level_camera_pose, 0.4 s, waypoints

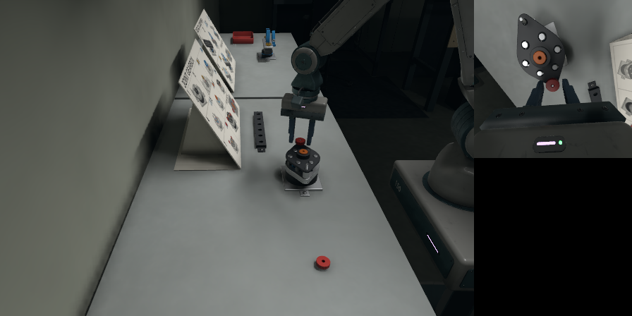R 169 470 812, -1 100 0, -95 0 31, 37. Camera 563, -1 55 84, 100 1 0
R542617453499600500405500531037

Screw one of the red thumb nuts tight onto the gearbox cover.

R542618453499600500405500531000
